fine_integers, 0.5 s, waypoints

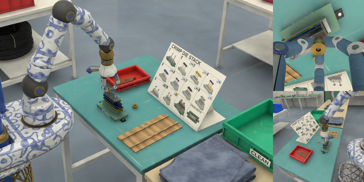R 452 34 123, 1 0 -100, 85 52 1, 22, tips 0 -18 146, 16 9 146, -16 12 146. Base. Camera -522 -1467 1279, 51 66 -55, 80 -60 1
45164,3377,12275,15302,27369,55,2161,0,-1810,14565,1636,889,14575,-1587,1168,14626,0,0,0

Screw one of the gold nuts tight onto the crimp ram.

45153,3270,12355,27920,14252,65,686,0,-1111,14246,396,382,14041,-772,-58,14129,11,38,1
